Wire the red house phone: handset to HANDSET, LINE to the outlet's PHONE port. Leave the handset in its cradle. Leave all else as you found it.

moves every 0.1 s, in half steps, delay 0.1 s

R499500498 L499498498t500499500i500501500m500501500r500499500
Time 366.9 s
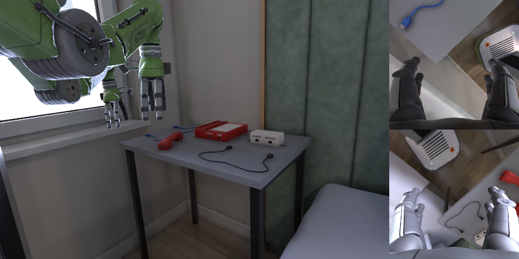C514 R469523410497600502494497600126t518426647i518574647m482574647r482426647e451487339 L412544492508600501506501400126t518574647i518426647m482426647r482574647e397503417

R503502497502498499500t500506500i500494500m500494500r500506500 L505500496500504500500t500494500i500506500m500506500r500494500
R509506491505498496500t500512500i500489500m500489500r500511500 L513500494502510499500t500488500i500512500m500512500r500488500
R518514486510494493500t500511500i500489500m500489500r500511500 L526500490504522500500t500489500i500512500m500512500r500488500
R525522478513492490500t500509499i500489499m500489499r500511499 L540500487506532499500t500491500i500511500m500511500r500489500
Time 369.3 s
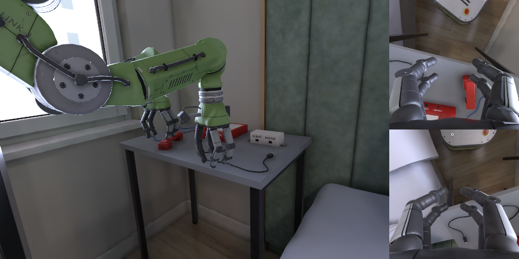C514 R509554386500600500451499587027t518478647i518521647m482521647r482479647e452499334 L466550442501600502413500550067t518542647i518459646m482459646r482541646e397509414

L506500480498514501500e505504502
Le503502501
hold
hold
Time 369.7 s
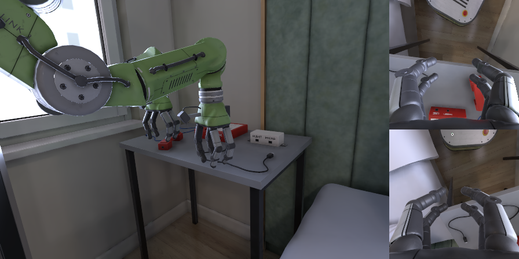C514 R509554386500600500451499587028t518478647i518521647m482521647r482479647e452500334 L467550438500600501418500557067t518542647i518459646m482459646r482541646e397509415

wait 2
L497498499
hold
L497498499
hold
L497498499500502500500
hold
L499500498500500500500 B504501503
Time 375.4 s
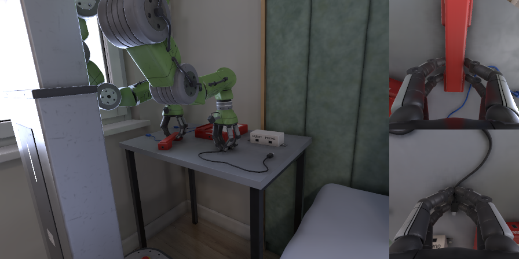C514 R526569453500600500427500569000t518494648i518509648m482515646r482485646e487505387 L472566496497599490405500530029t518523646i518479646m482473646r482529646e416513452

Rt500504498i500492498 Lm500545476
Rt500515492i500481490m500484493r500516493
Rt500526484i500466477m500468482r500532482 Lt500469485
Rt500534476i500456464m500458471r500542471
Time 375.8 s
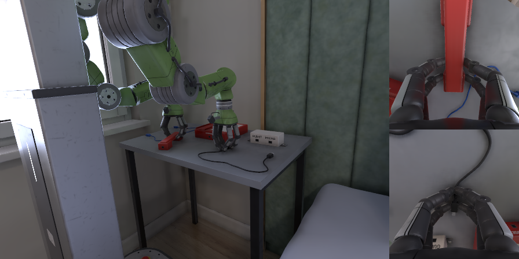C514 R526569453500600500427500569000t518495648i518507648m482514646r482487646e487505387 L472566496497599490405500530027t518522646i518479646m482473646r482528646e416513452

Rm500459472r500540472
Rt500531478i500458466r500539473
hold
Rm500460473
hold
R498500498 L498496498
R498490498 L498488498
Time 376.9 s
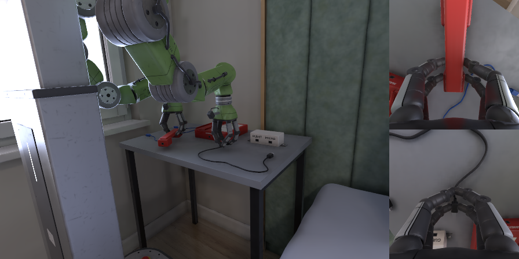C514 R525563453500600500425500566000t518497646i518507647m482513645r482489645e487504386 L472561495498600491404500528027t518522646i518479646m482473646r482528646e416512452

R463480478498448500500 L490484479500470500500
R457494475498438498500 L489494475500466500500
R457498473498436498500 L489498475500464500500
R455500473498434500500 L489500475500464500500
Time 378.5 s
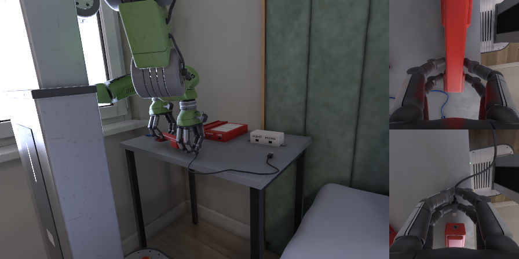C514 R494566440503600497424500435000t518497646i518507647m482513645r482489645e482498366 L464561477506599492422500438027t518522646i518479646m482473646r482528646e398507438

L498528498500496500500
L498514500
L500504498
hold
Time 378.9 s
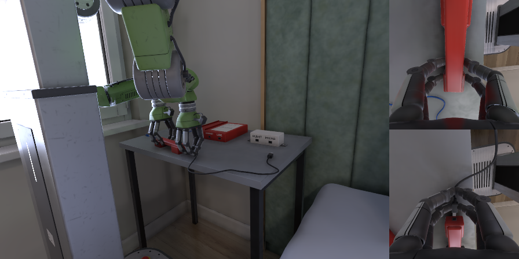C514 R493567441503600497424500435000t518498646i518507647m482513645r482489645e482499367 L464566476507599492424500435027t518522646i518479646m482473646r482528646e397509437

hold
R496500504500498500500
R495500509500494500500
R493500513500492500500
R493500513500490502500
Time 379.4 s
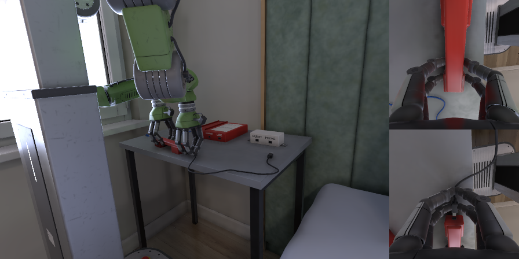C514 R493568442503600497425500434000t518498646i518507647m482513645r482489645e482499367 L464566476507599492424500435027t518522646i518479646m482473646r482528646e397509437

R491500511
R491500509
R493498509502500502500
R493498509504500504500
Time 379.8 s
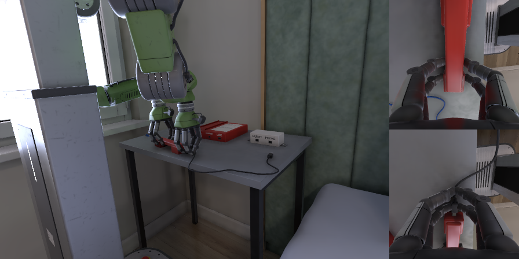C514 R491568444502600497428500431000t518498646i518507647m482513645r482489645e483500370 L464566476507599492424500435027t518522646i518479646m482473646r482528646e397509437

R493500509
R493500509504500502500
R491498509
R491498511502500502500
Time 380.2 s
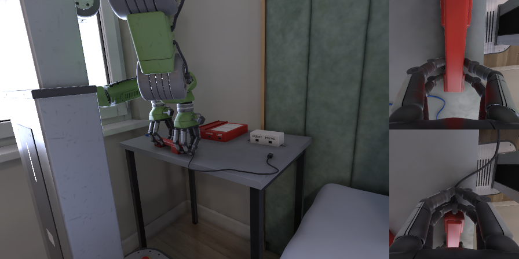C514 R490568446501600499428500430000t518498646i518507647m482513645r482489645e483500370 L463566477506600492424500435027t518522646i518479646m482473646r482528646e397509437

R491498513
R491496513502500502500
R491496511
hold
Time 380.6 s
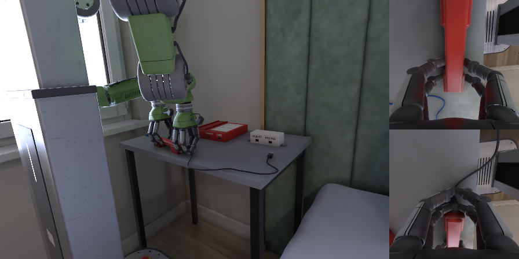C514 R489568447500600500428500430000t518498646i518507647m482513645r482489645e483501371 L463566477506600493424500435027t518522646i518479646m482473646r482528646e397509437

hold
hold
R502496500498500498500
R505496493496500496500
R507498491496500496500
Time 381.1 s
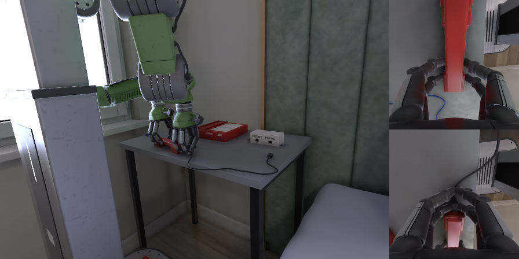C514 R489568447501600499428500430000t518498646i518507647m482513645r482489645e483501371 L463566477506600492424500435027t518522646i518479646m482473646r482528646e397509437

R505498493
Li500543474m500545478
hold
R502500496
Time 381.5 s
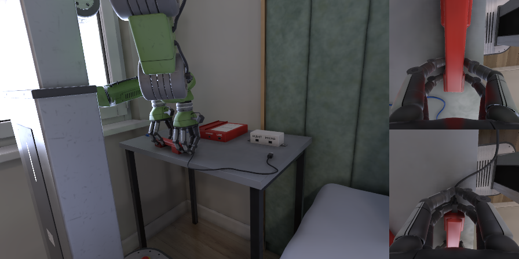C514 R490567446502600497428500430000t518498646i518507647m482513645r482489645e483500371 L464566476507599492424500435027t518522646i518479646m482473646r482528646e397509437

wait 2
R500500498
R498500500t500530479i500457467r500539474 Lt500476489i500534482m500535485r500465485
R498500500t500520486i500468478m500469483r500529483 Lt500491497i500513496m500513497r500487497
R498500500t500499496i500492493m500489495r500509496 Lt500501500i500500501m500500501r500500501
Rt500484500i500511499m500505501r500493501 Lt500501500i500499500m500499500r500501500
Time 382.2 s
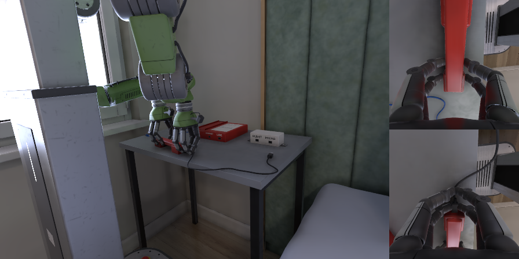C514 R490568446502600497428499430000t518497646i518506647m482513645r482489645e483500371 L464566476507599492424500435029t518523646i518478646m482472646r482529646e397509437

Rt500482500i500516500m500508501r500491501 Lt500502500i500499500m500499500r500501500
Rt500486502m500508501r500490502 Li500498499m500498499r500501499
Rt500494501i500508501r500494501 Lt500506500i500493500m500495500r500505500
Rt500499501m500502501r500498501 Lt500509501i500487500m500491500r500509500
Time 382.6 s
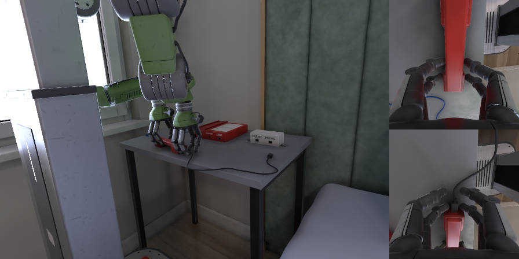C514 R490568446502600497428499430025t518479646i518520646m482520646r482480647e483500371 L464566476507599492424500435034t518525646i518476647m482469647r482531646e397509437

Rt500501500r500501500 Lt500508500i500490500m500494500r500507500
Rm500499500 Lt500505500m500498500r500502500
Lm500502500r500498500
Re500510500 Lm500502500e500498500
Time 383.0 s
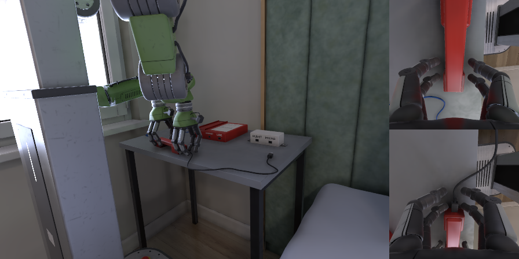C514 R490568446502600497428499430025t518480647i518521646m482521647r482479647e483500371 L464566476507599492424500435053t518534646i518465647m482463647r482537646e397509437

Re500520500 Le500496500
hold
Rt500499500i500501500m500501500r500499500 Lt500502500i500499500m500499500r500501500
R502492498t500498500 L500492498t500507500i500493500m500493500r500506500
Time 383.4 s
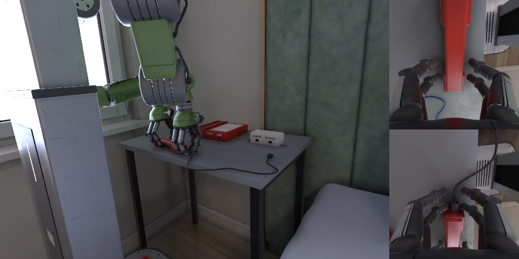C514 R490567446502600497428499430025t518480647i518521646m482521647r482479647e483503371 L464566476507599492424500435054t518534646i518465647m482465647r482536647e397508437

R504482496 L500480500t500507500
R509466491500502500500t500499500 L500462500500502498500r500505500
R515450488500504500500 L504446502500504498500i500498500
R534448482500518500500 L519448508502522496500
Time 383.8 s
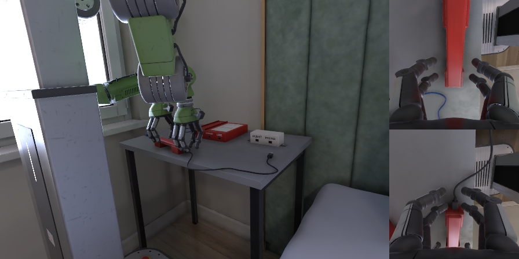C514 R491562445502600497428500431028t518478647i518521646m482522647r482479647e483502370 L464560476507599492423501436067t518541646i518458647m482458647r482541647e397507437

R560458475502534500500 L540458518501546490500
R581474471502550500500 L560474527500564484500
R589488472500558498500 L568486532502574482500
R593496471500562498500 L572494534506578479500
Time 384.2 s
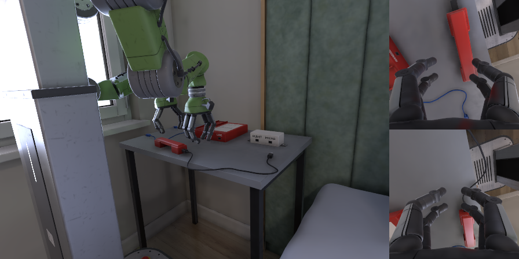C514 R504555440501600499412500453028t518478647i518521646m482522647r482478647e480499368 L473553480513599489406508466068t518542646i518458647m482458647r482541646e403507442

R593500471500564498500 L572496532507578477500
R593500471502564498500 L570494532509576475500
R593498471502564498500 L570494532511576475500
R593498469500564500500 L570494532513576474500
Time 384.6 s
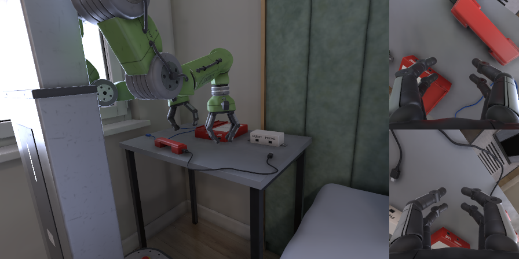C514 R523555434500600499400500496028t518478647i518521646m482522647r482478647e478500372 L488552487521597485405524521068t518542646i518458647m482458647r482541646e415509450

R593498469500562500500 L570494530515576472500
R500500500500500500500 L500500500500500500500
hold
R466498504
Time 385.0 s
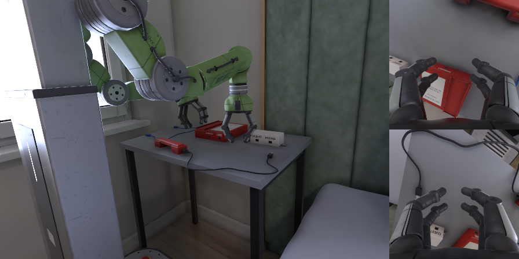C514 R532555432499600500401499515028t518478647i518521646m482522647r482478647e480501377 L495552490524595482415529543068t518542646i518458647m482458647r482541646e422510456

hold
hold
L500500500
hold
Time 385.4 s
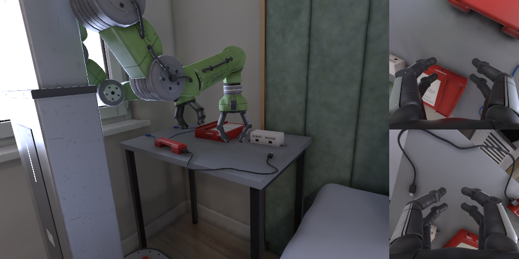C514 R530554432500600500401500513028t518478647i518521646m482522647r482478647e479501376 L494552490524596483414529541068t518542646i518458647m482458647r482541646e420510455

Re500510500
hold
R502500498500502500500 L500498500500504498500
R509502495500506500500 L508498503502508496500
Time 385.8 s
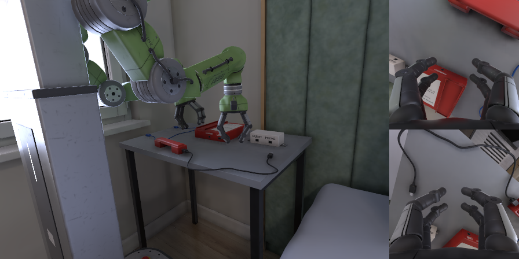C514 R531554432500600500401500513028t518478647i518521646m482522647r482478647e479502376 L494551490524596483414529541068t518542646i518458647m482458647r482541646e420511455

R521504492500510500500 L517500506503516494500
R533504488500514500500 L525498509505526491500
R547506485500520500500 L534496516509536487500
R500500498500500500500 L500498498500500500500
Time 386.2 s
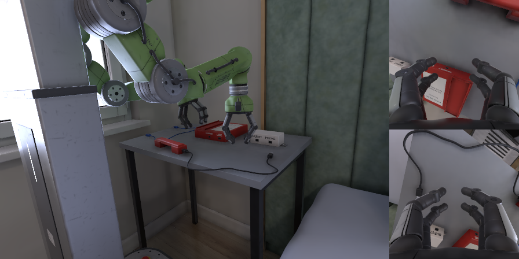C514 R536555430499600500402499521028t518478647i518521646m482522647r482478647e480503378 L499551492527595482422532554068t518542646i518458647m482458647r482541646e422511456

R479494506 L483500492
hold
hold
hold
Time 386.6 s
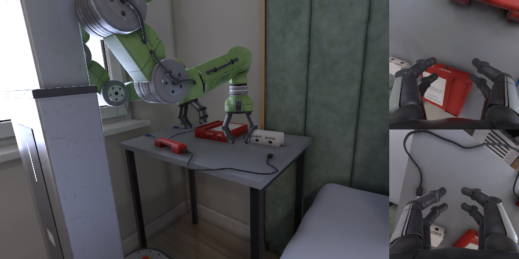C514 R535555430500600500402500520028t518478647i518521646m482522647r482478647e480503378 L497551491526595482420532551068t518542646i518458647m482458647r482541646e422511456

hold
hold
Re500522500
hold
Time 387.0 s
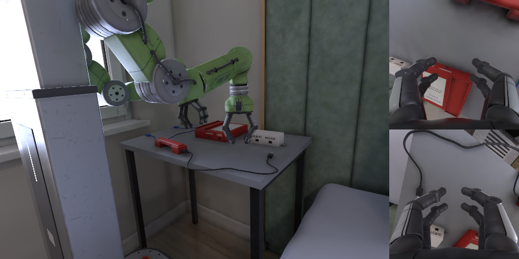C514 R535555431499600500402499520028t518478647i518521646m482522647r482478647e480503378 L498552491526595482420532551068t518542646i518458647m482458647r482541646e422511457

hold
R498500498
hold
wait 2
R507498507 L504498500502506498500
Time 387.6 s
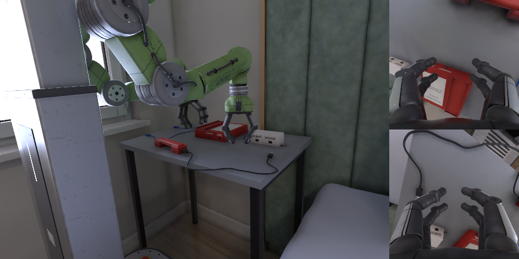C514 R535555431499600500402499520028t518478647i518521646m482522647r482478647e480504378 L498551491526595482420532551068t518542646i518458647m482458647r482541646e422511457

R518498520 L513498505503514494500
R532500535 L523498509505524491500
R545500541500504500500 L532496514507532487500
R565500527500516500500 L540496520510544483500
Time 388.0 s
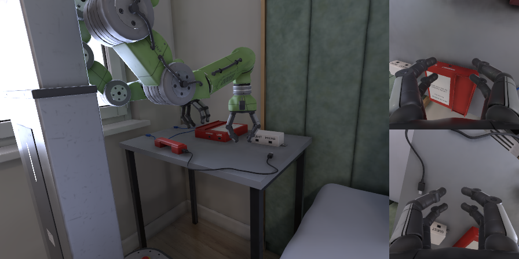C514 R540555436499600499402499520028t518478647i518521646m482522647r482478647e484504382 L501551493528594481429534562068t518542646i518458647m482458647r482541646e424511458

R579502503502526498500 L547496523514552480500
R573504471502534498500 L551494522516556478500
R557504449502536498500 L553492522517556476500
R539508439500534498500 L553494524519556474500
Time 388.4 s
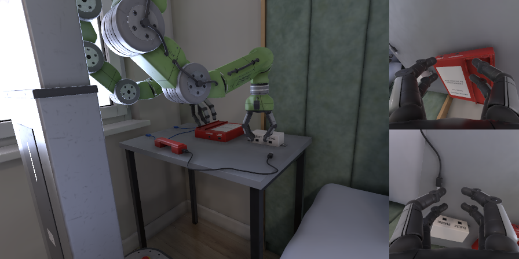C514 R555556435499600500408499539028t518478647i518521646m482522647r482478647e494505389 L512551497533592478462535586068t518542646i518458647m482458647r482541646e431510463

R524508443500526498500 L553494524519556474500
R505510457500516498500 L555494526521554473500
R491510471 L555494526523554473500
R488506485 L553496526523552473500
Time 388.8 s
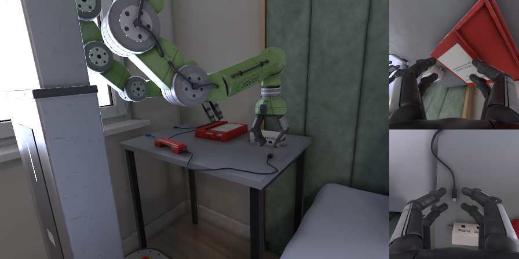C514 R559558424500600501415499553028t518478647i518521646m482522647r482478647e493506386 L524550502540588475505525597068t518542646i518458647m482458647r482541646e438509470

L549494525521550473500
R498500498 L543494521519542476500
L536496516518534480500
L525496511515524486500
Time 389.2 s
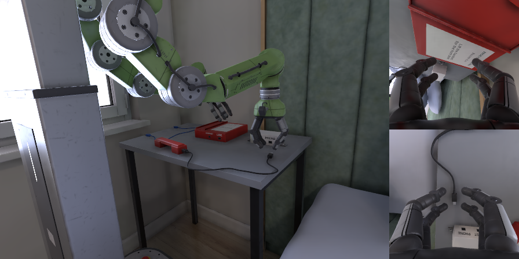C514 R558559423500600500415500553028t518478647i518521646m482522647r482478647e491507385 L533549507546584472537510592068t518542646i518458647m482458647r482541646e445505476

L515496506509516491500
L506498503505508493500
hold
hold
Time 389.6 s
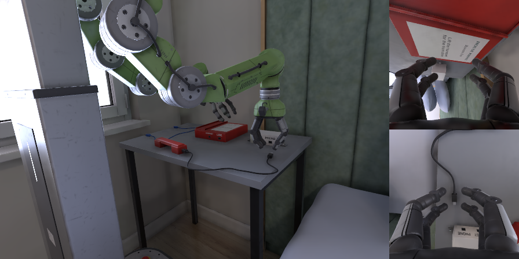C514 R558559423500600500415500553028t518478647i518521646m482522647r482478647e491507385 L538549509549583472550500586068t518542646i518458647m482458647r482541646e448504477

hold
hold
hold
R498498498
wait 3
R498510500t500501500m500499500r500501500
R498522500
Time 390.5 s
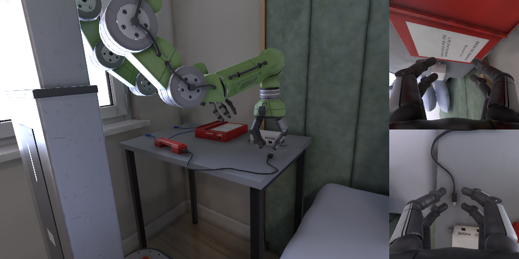C514 R558559423500600500415500553028t518478647i518521646m482522647r482478647e491507385 L538549509549583472550500587068t518542646i518458647m482458647r482541646e447504477

R498534500500502500500
R498538500
R498536500
R498530500
